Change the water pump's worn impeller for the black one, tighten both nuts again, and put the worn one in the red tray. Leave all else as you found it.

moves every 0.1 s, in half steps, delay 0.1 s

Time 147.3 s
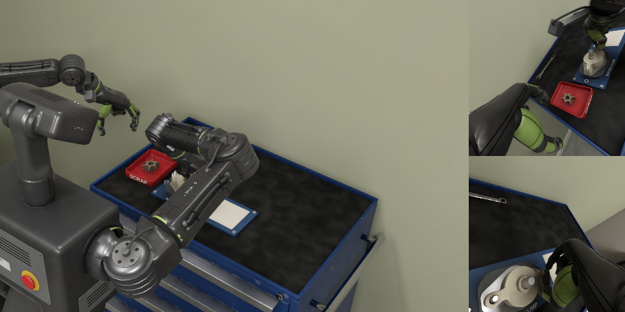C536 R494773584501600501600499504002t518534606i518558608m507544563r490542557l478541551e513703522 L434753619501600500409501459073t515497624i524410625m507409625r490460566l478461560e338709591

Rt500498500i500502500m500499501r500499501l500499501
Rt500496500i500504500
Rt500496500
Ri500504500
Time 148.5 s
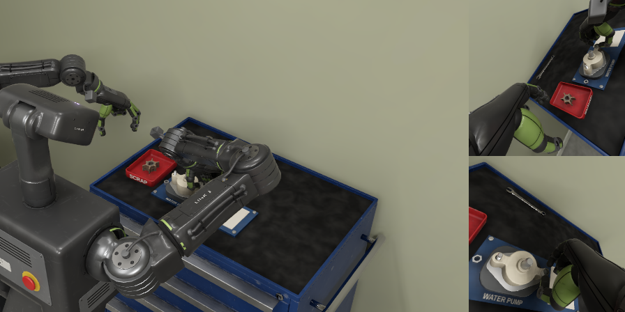C536 R494773585500600499564500577008t518531606i518564608m507543573r490540565l478539558e523701510 L435753619501600500409501459073t515497624i524410625m507409625r490460566l478461560e338710591

R500498500502408501500m500500501r500500501e537510445
R498498499502420501500
R498496499501426503500t500505500i501495500
R501498498499430502500e517526484
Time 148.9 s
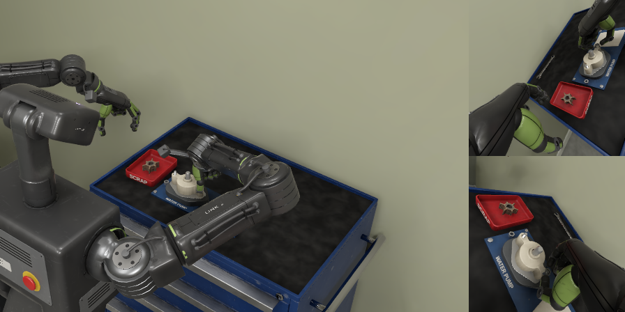C536 R494773585500600500500500600008t518531606i518564608m507543574r490540566l478539560e533703498 L435753619501600500409501459073t515497624i524410625m507409625r490460566l478461560e338710591

R501498498500432500500i501495500
R500500500502434501500t500499499i500499499e516568499
R501500498502454501500t500507495i501493495m500500498r500500498l501500498
R501500498500480500500t501514491i502487491m500500497r500500497
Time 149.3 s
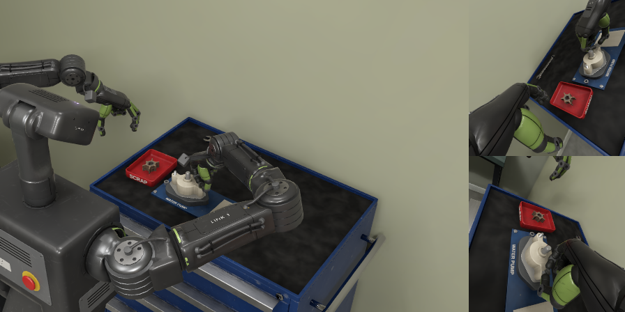C536 R494773585500600501454499589003t518533606i518559608m507543574r490540566l478539560e536712496 L435753619501600500409501459073t515497624i524410625m507409625r490460566l478461560e338710591

R499498497500516500500t502516492i503485491m500500497l501500497
R500498496500548500500m500500497r500500497l501500497
R502498496500564500500i502486492m500500497r500500497
R502498496501570498500t501513493i502487492m500500497r500500497l501500498
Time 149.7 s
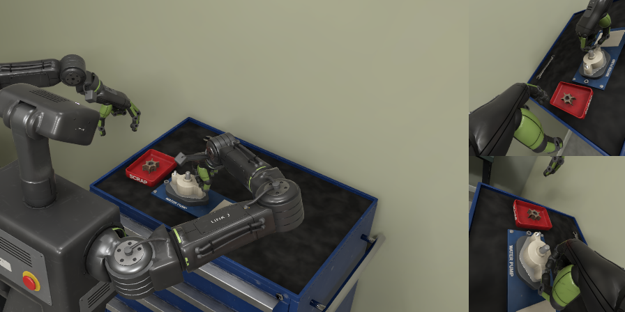C536 R494773585500600500471500596001t518535606i519559607m507543570r490540563l479539556e536712495 L435753619501600500409501459073t515497624i524410625m507409625r490460566l478461560e338710591

R502498496501574498500t501512494i502488493m500500497r500500497l500500498
R500498496500578500500t501510495i500489494m500500497l500500498
R500498496500584500500t501509495i498491495m500500497r500501497l500500498
R499498497500600500500t501508496m500500497l500501498
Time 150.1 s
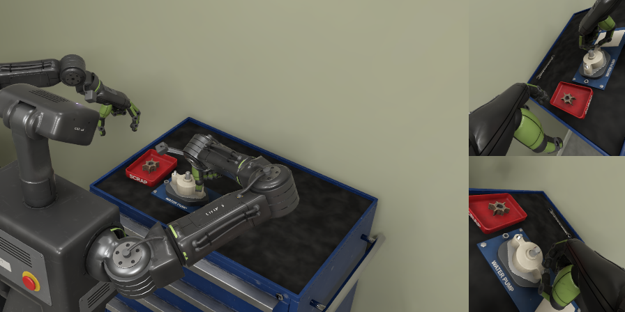C536 R494773585500600500526500596001t518535606i521558608m507543567r490540559l479539554e533705499 L435753619501600500409501459073t515497624i524410625m507409625r490460566l478461560e338710591

R502498496500614500500t501507496i500492495r500501498e441488580
R500498496501616498500i501493496m500501498l500501499
R500498496501618498500t501506497i501494497r500501499l500501499e427504582
R500496496500618500500i501495497
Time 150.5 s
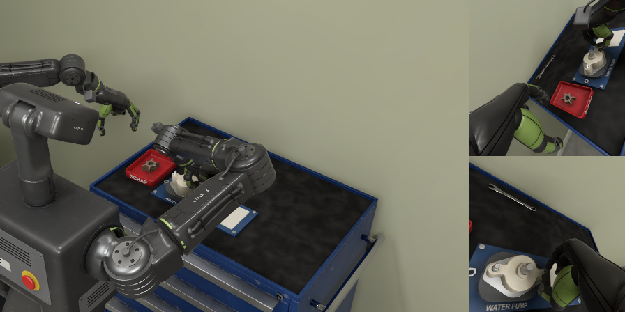C536 R494773585500600501589500545002t518534606i518558608m507544564r490541557l479540552e521703514 L434753619501600500409501459073t515497624i524410625m507409625r490460566l478461560e338709591

R500496496500598500500t501504498i501497498
R500498496500552500500t500501500i500499500r500499500
R500498496499498502500t500498500i500502500m500499501l500499501
R502500496499438502500t500496500i499504500e529480470
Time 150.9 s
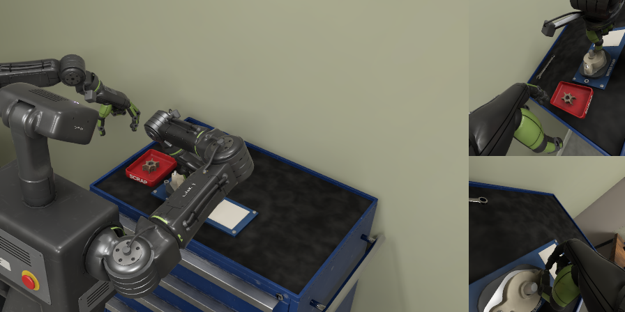C536 R494773584501600501600499492002t518534606i519558608m507544563r491541557l478541551e511707525 L434753619501600500409501459073t515497624i524410625m507409625r490460566l478461560e338709591

R503500499499398502500t500496501i499504500
R501500498499386502500t500497500
R501500498499384502500t500500499i500502500m500500503r500500502l501500502e568500425
R500500500499384502500t500501500m500500506r500501504l501499504
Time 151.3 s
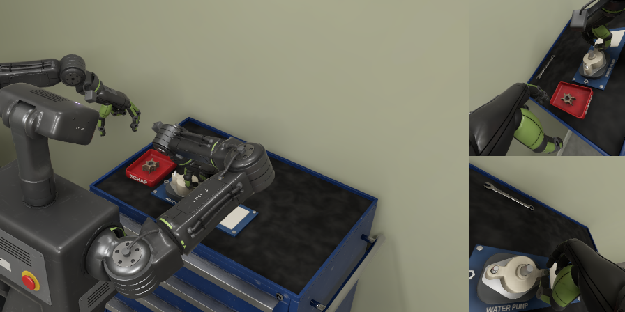C536 R494773585500600500579500561008t518530607i518562608m507543564r491540557l478540552e521704515 L435753619501600500409501459073t515497624i524410625m507409625r490460566l478461560e338709591

R500498500501390503500t500501500m500500506r500500505l500499503e555518427
R500498500501404503500m499500506e536506442
R499498497501416503500m499500504l500500502
R498498499501422503500t499505500i500495500m500500504r499500504l501500504
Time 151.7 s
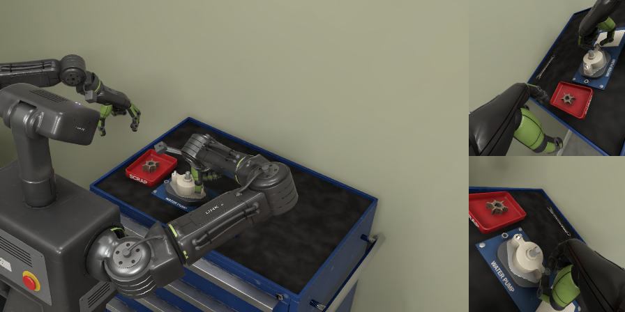C536 R494773585501600499514500599007t518531606i518563608m506543572r491540562l478539556e532705500 L435753619501600500409501459073t515497624i524410625m507409625r490460566l478461560e338710591

R500498500501428503500
R500498500501432503500
R500498500502434501500t500501499i500498499m500501500r500500501e511552501
R499498497502456501500t501508495i502492495m500500498r500500498l500500498
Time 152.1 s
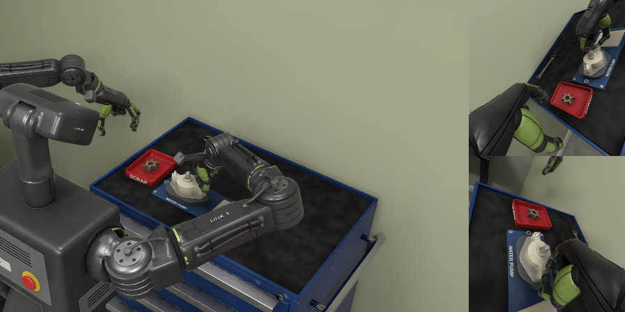C536 R494773585500600500461500592002t517534607i518559608m507543574r490540566l479539560e536711495 L435753619501600500409501459073t515497624i524410625m507409625r490460566l478461560e338710591

R499498497500486500500t502514491i503487491m500500497r500500497
R501498498501524498500t502514492i503486492m500500497l501500497
R502498496501554498500m500500497r500500497l501501497
R502498496500566500500t501513493i502487493m500500497r500500497
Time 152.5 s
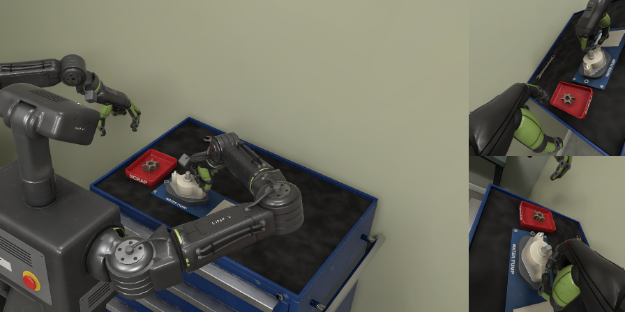C536 R494773585500600500462500592001t518535606i518559607m507543571r490540563l479539557e537714495 L435753619501600500409501459073t515497624i524410625m507409625r490460566l478461560e338710591

R502498496500570500500t500512494i502488494m500500497l500500498
R500498496500574500500t500511494i500490494m500500497r500500497l500500498e478466525
R500498496501578498500t501509495i496492495m500500497l500500498
R503498495501588498500t501508496i501492495m500500497r500501497l500501498
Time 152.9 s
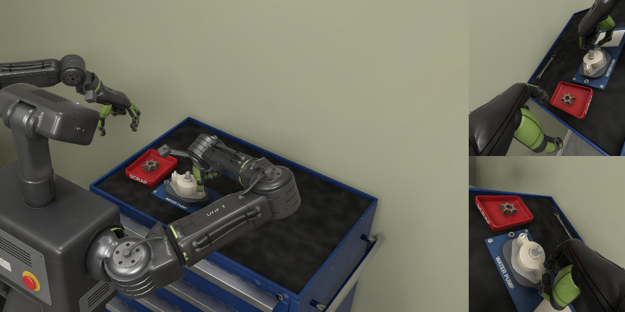C536 R494773585500600500515500599001t518535606i518558608m507543568r490540560l479540554e534706498 L434753619501600500409501459073t515497624i524410625m507409625r490460566l478461560e338710591

R503498495500602500500t501507497i502493496m500500497l500501498e453484566
R502498496500614500500t500506497i501494496m500500497r500501498
R500496496501618498500t500505498m500501498r500501498l500501498e431496582
R500496496501618498500i500495497
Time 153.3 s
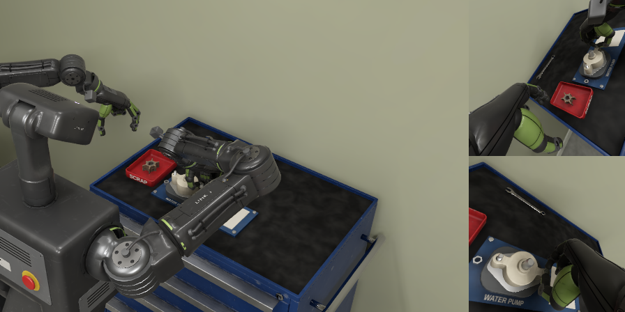C536 R494773585500600500580500559002t518534606i518558608m507543564r490541557l478541552e524702511 L434753619501600500409501459073t515497624i524410625m507409625r490460566l478461560e338709591

R500496496500616500500i501496497m500501499r500501499l500501499e430518570
R498498495500590500500t500503499i500498499
R500498496500540500500t501500500i500500501m500499500r500500501l500499501
R502498496499484502500t501498500i500502500r500499501l500499501
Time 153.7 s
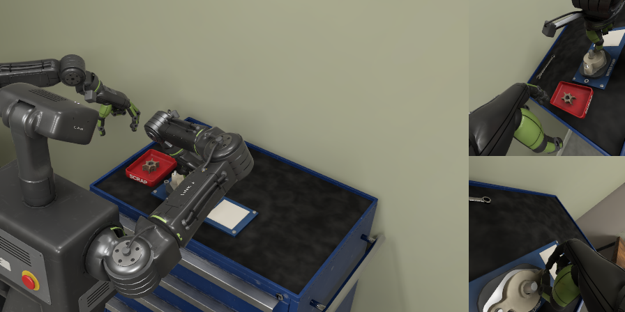C536 R494773584501600500600500491002t517534607i518558608m507545563r490542556l478542551e510705524 L434753619501600500409501459073t515497624i524410625m507409625r490460566l478461560e338709591

R502500496499428502500t500495500i499504500e536482465
R504500497501394503500t500496500
R504500497501384503500
R501500498500384500500t500501500i500502500m500500505r500499502l501500501e565500426
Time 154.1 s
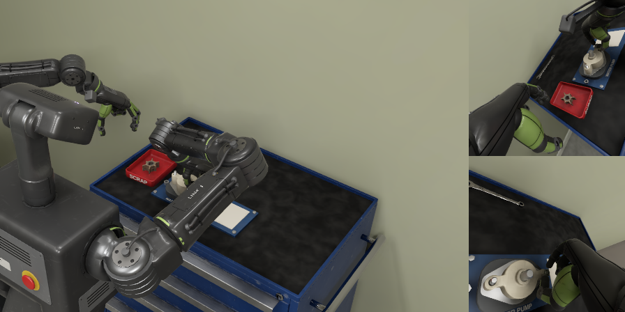C536 R494773585500600500589500546008t518530607i518562608m507544563r490541557l478541552e517702517 L435753619501600500409501459073t515497624i524410625m507409625r490460566l478461560e338709591

R498500499500382500500t500501500m500500506r500499506l501499505
R498498499501392503500m500499507e551516432
R500498500501408503500m500500506l500499503e535506446
R500498500501420503500m500500505r500500502l500500502
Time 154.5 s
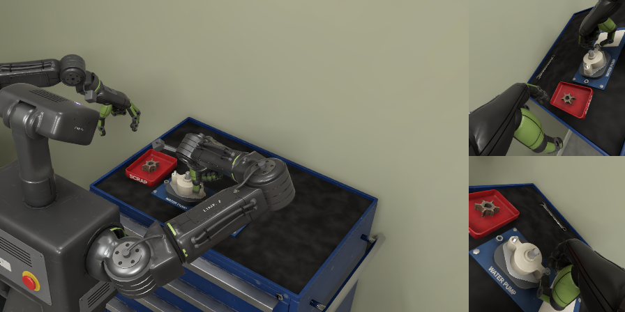C536 R494773585500600500526500597007t518531607i518563608m507543570r490540562l478540556e531704502 L435753619501600500409501459073t515497624i524410625m507409625r490460566l478461560e338710591

R500498500501424503500t500505500i501495500r500500503l501499503
R500498500502430501500
R500498500502434501500i500495500
R498498499502438501500t500502498i500498498e514564498
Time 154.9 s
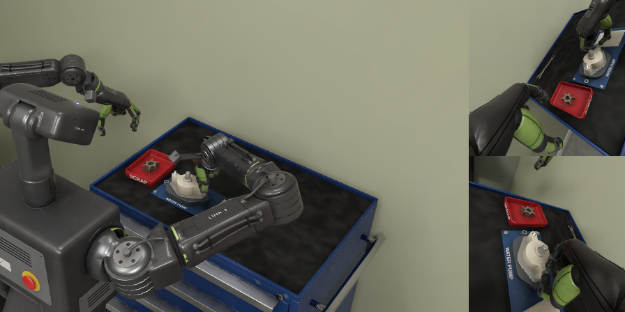C536 R494773585500600500471500596003t518533607i519559608m507543574r490540565l479539559e535707496 L435753619501600500409501459073t515497624i524410625m507409625r490460566l478461560e338710591

R499498497500460500500t501509494i502492494m500500498r500501498l500501498
R501500498500490500500t501516490i503487491m500500497r500500497l500500497
R501498498500528500500t501514492m500500497
R502498496500558500500t501515493i502486493m500500497r500500497l501500498
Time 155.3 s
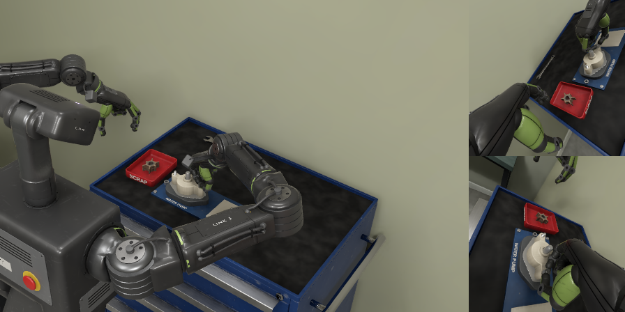C536 R494773585500600500453500588001t518534606i519558607m507543572r490540563l479539557e537716496 L435753619501600500409501459073t515497624i524410625m507409625r490460566l478461560e338710591

R502498496501570498500t501513493i503487493m500500497r500500497l501501498
R502498496501572498500i502488494m500500497l501501498
R502498496500576500500t500511494i502489494m500500497r500500497l500500498
R503498495500580500500t500510495i502491495m500500497l500500498
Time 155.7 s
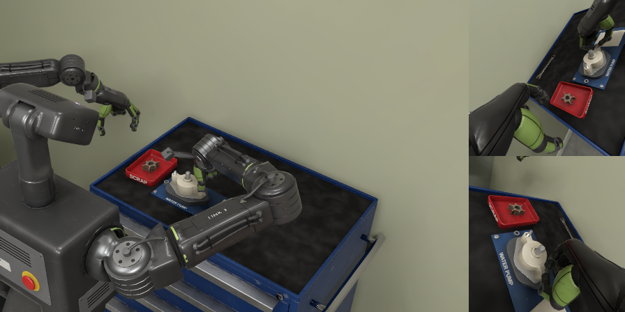C536 R494773585500600500502500600001t518535606i518558608m507543568r491540560l479540554e535708496 L434753619501600500409501459073t515497624i524410625m507409625r490460566l478461560e338710591

R503498495500592500500t500508495i502492495m500500497r499501497l500500498
R503498495500606500500t500508496i502492496m500500497l500501498e451486569
R503498495501614498500t500507496i501493496m500501498
R500496496501616498500m500501498r500501499l500501499e431498582
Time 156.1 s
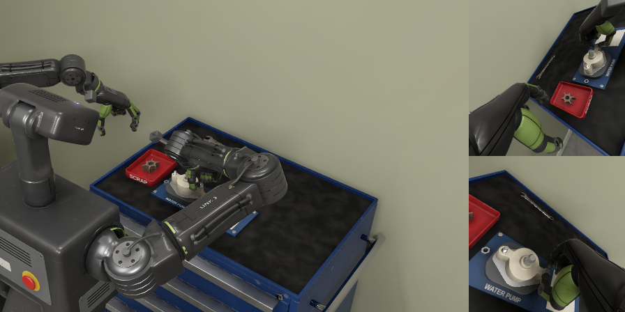C536 R494773585500600500568500573001t518534606i519558608m507543564r490541558l479540552e528705507 L434753619501600500409501459073t515497624i524410625m507409625r490460566l478461560e338710591

R500496496500618500500r500501499l500501499
R500496496501616498500t500506497i501494497m500501499
R500496496501580498500t500503499i501497499e453516543
Rt501500500i500501500m500500501r500499501l500499501
